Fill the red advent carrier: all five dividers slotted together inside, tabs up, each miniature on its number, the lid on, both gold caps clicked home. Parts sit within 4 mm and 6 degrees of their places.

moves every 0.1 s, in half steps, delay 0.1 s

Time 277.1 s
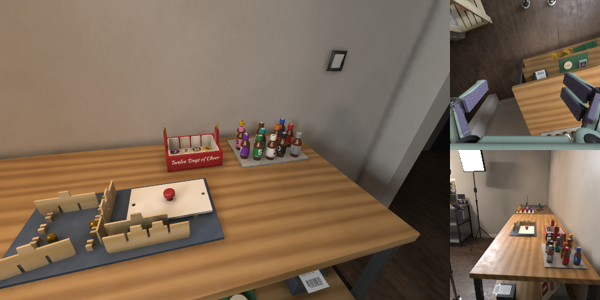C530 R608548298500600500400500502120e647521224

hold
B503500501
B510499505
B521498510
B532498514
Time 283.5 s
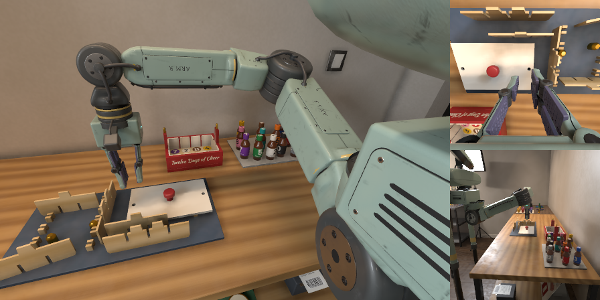C530 R444576346501600500404501473022e531521369

R441514477
R467508488
R486502495
hold
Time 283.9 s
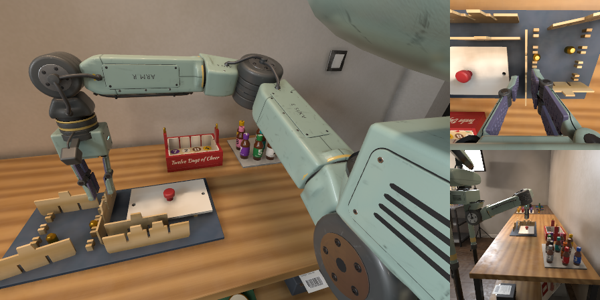C530 R431579341501600500404500473022e518523366

hold
R502514501
R502530501
R502538501
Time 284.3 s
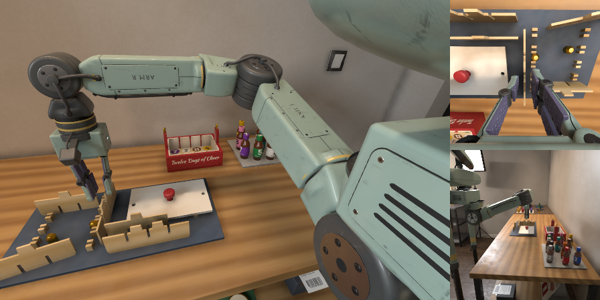C530 R431580341500600500404500473022e518524366

R500536500
R500534500
R500532500
R500520500500498500500
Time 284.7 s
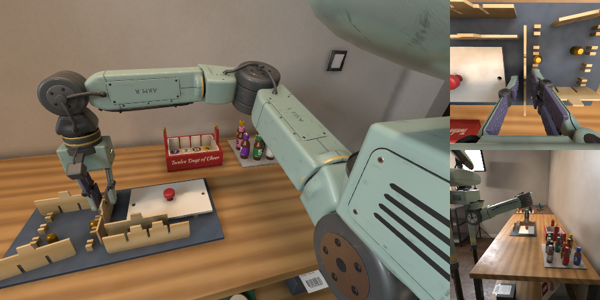C530 R431588341500600500404500473022e518527367

hold
R500500500
hold
R500500500500500500478
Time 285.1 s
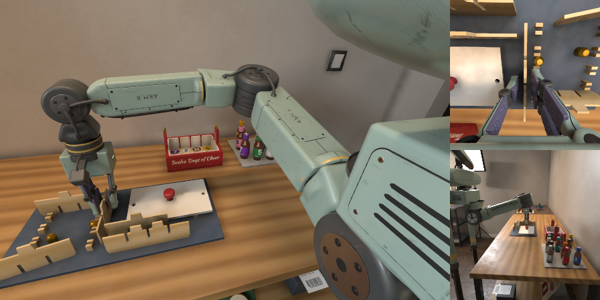C530 R431590341500600500404500472022e518528368

hold
hold
hold
hold
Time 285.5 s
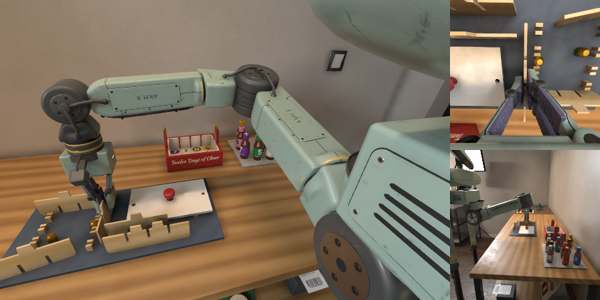C530 R431590341500600500404500472004e518528368

hold
hold
hold
R500494500500502500500
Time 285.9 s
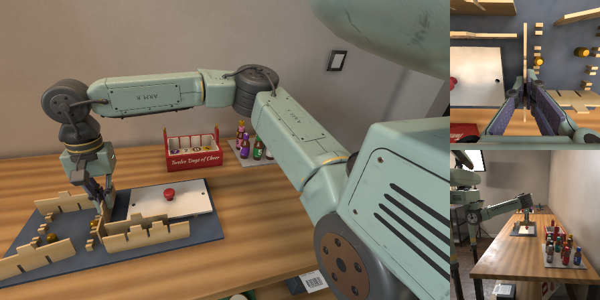C530 R431590341500600500404500472003e518528368

R502466504500512500500
R505436511500522500500
R513430523500528500500
R520442538500532500500e525492505
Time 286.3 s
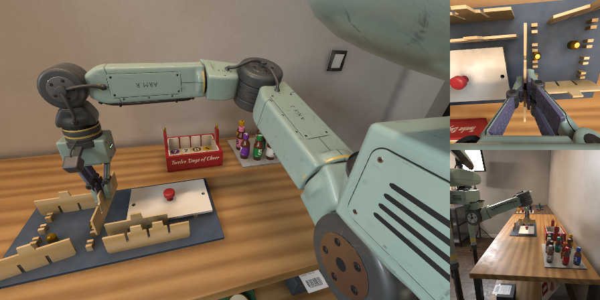C530 R432581342500600500402500482003e519525367

R526460554500536500500e531504511
R531472565500538500500
R537474571500538500500
R541474579501538498500
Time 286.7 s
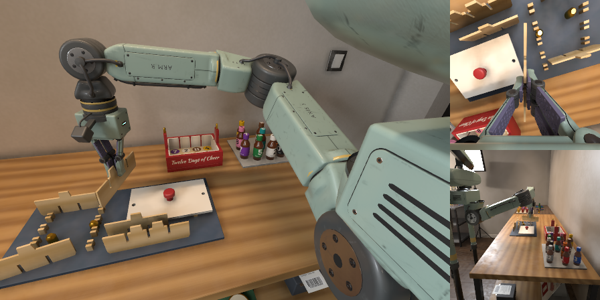C530 R438573354499600500400499509003e526523368

R543474582501538498500
R542474584500538500500
R543474582500538500500
R543474582501538498500
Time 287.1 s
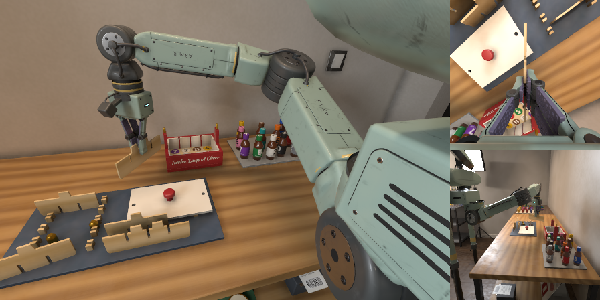C530 R447567372500600500407500536003e535520369

R542474581501538498500
R542472584500538500500
R543474582500538500500
R542474581501538498500
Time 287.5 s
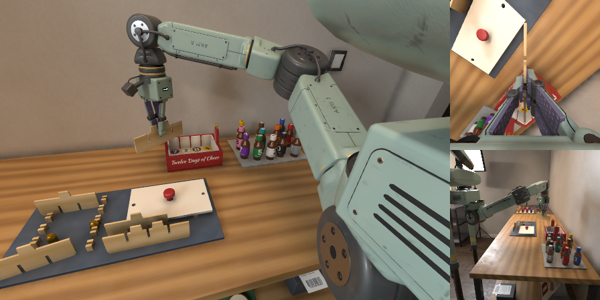C530 R456562389500600499421500561003e542518369

R540474583503538499500
R540474580503538499500
R539476577500538500500
R537480571500538500500
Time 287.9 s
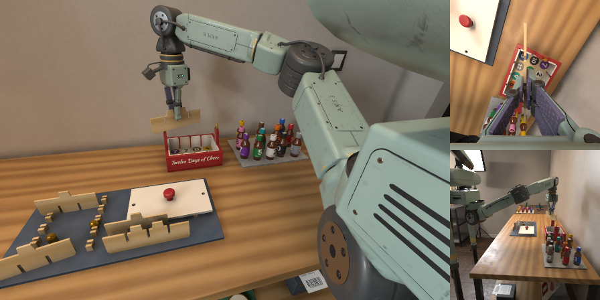C530 R465556407500600500441500581003e544517369

R532496560503538499500
R524514550503536499500
R515534532500530500500
R508544517500522500500
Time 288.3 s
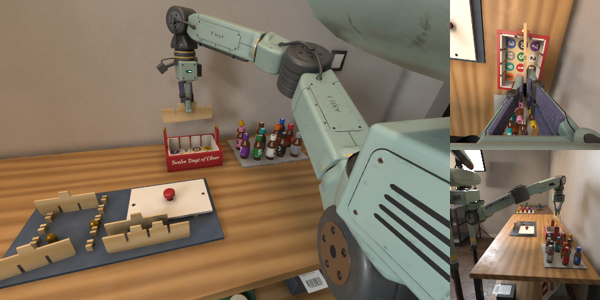C530 R471556419500600500465500594003e543517369

R504532505501514498500
R500510500
hold
hold
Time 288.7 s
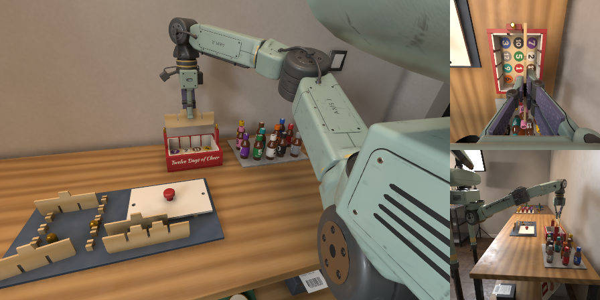C530 R472562420500600500473500596003e544520370

R502518501
R503538499
R500556500
R500560500
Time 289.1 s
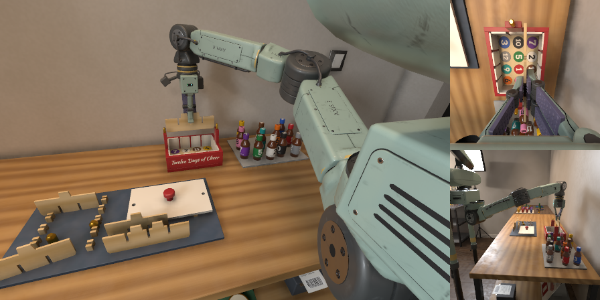C530 R472567420501600500473500596003e545521371

R498552499
R500538500
R500526500
R500518500
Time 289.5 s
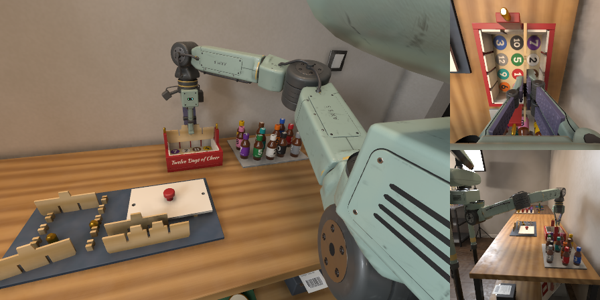C530 R472577420501600500473500596003e547526372

R500512500
R502512501
R500522500
R500534500
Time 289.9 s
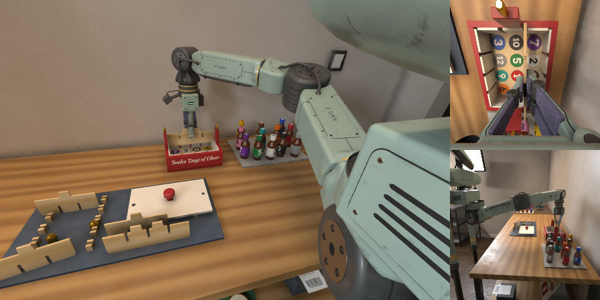C530 R472580420501600500473500596003e548527373

R500544500
R500544500
R500528500
hold
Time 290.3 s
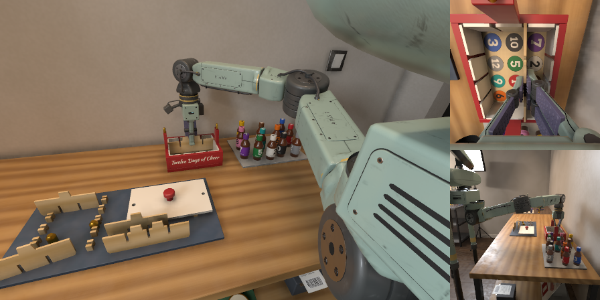C530 R472589420501600500473500596003e549531374

hold
R498500499500500500516
hold
hold
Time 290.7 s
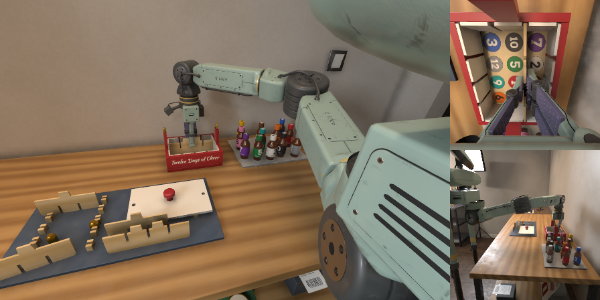C530 R472589420500600500473500596007e549532374

hold
hold
hold
R500494500
